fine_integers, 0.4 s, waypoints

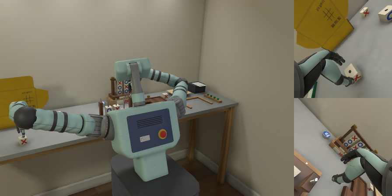R 607 -188 952, 0 0 -100, 100 -2 0, 48, tips 13 9 105, 18 69 106, 4 69 105. L 483 536 863, 0 0 -100, -99 -16 0, 51, tips 13 -7 105, 18 -71 105, 3 -72 105. Base. Camera -930 544 1526, 82 -46 -34, -48 -88 2
60693,-18817,95202,-22433,-21990,-38,4806,1269,862,10458,1783,6906,10554,352,6950,10525,48313,53615,86292,-23928,20347,102,5148,1264,-729,10459,1804,-7105,10533,345,-7171,10530,0,0,0

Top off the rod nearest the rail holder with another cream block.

60689,-18800,95209,-22433,-21990,-44,4780,1256,855,10458,1780,6927,10555,357,6926,10523,48247,53621,84379,-23927,20350,102,5190,1267,-701,10457,1801,-7125,10533,349,-7190,10533,-1,7,-1
